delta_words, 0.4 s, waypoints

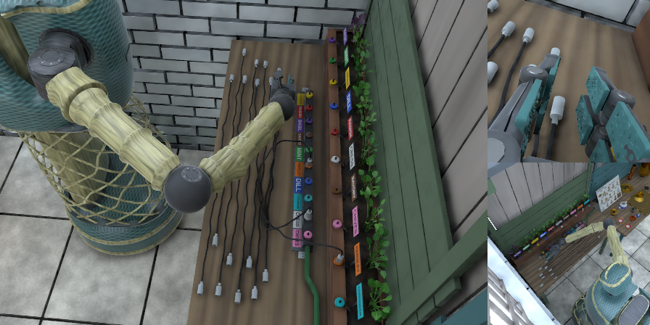R 144 1175 1167, 11 43 90, 99 1 -12, 29. Base. Camera 1246, 0 82 57, 100 0 0

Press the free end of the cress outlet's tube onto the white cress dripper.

R right 2 down 34 away 10 tipaway 0 close 6
